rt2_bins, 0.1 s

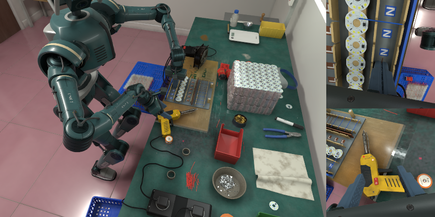R 438 -138 101, 55 31 -78, 48 -87 -1, 62. L 440 144 18, 0 0 -100, -98 17 0, 0. Base. Camera 550 -822 868, -12 67 -73, 98 19 1

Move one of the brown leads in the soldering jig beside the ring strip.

0 128 128 128 128 128 128 110 128 128 130 128 128 128 249 128 128 128
